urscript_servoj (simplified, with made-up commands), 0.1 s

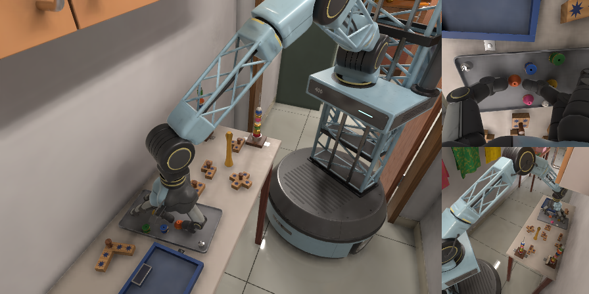R joints -15 55 -12 75 9 50 60, 874 95 708, 3 -5 -100, 53 -84 6, 25, tips 0 -25 158, 30 125 157, 0 23 161, -30 122 159. Torso joints 348. Base. Camera 1022 551 1357, -42 -65 -63, -84 55 -1
servoj([-0.2596, 0.9573, -0.2134, 1.3142, 0.1578, 0.8655, 1.0450])
rq_move(213)
set_thumb([0.000, -0.025, 0.158])
set_index([0.030, 0.125, 0.157])
set_middle([0.000, 0.023, 0.161])
set_ring([-0.030, 0.122, 0.159])
set_torso([0.348])
set_base([0.000, 0.000, 0.0000])

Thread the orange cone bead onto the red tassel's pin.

servoj([-0.2589, 0.9589, -0.2128, 1.3165, 0.1584, 0.8602, 1.0441])
rq_move(212)
set_thumb([0.000, -0.026, 0.158])
set_middle([0.000, 0.023, 0.160])
set_ring([-0.030, 0.125, 0.156])
set_base([0.000, 0.000, -0.0002])
